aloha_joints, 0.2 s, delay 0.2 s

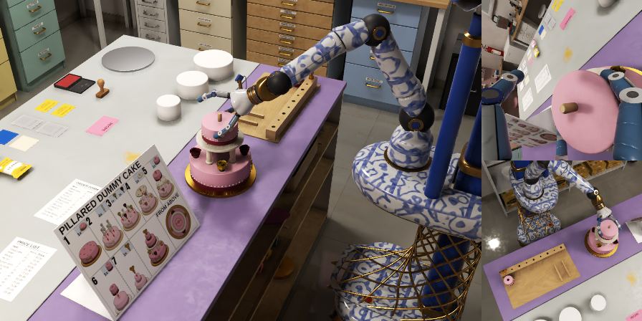R joints -11 26 29 99 92 -24 88, 640 319 245, 78 25 -57, -54 -19 -82, 130, tips 0 -72 147, 64 36 146, -64 36 146. Torso joints 498. Base. Camera -163 1659 1245, 37 -71 -60, -88 -47 0
[-0.197, 0.459, 0.509, 1.720, 1.613, -0.414, 1.528, 0.91, 0.000, -0.072, 0.147, 0.064, 0.036, 0.146, -0.064, 0.036, 0.146, 0.498, 0.000, 0.000, 0.000]

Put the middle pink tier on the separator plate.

[-0.202, 0.466, 0.503, 1.724, 1.589, -0.412, 1.553, 0.97, 0.000, -0.072, 0.147, 0.072, 0.041, 0.144, -0.072, 0.040, 0.144, 0.498, 0.000, 0.000, 0.000]
